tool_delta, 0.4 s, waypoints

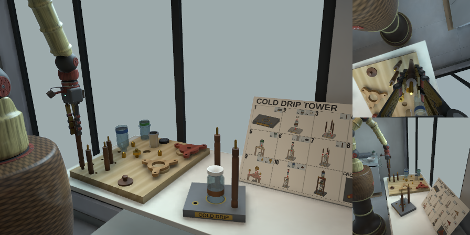R -427 392 1170, 0 100 1, -68 -1 73, 20. Base. Camera 1403, -1 29 96, 100 4 0

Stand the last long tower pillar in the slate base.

R526457472500500500490 B500500500
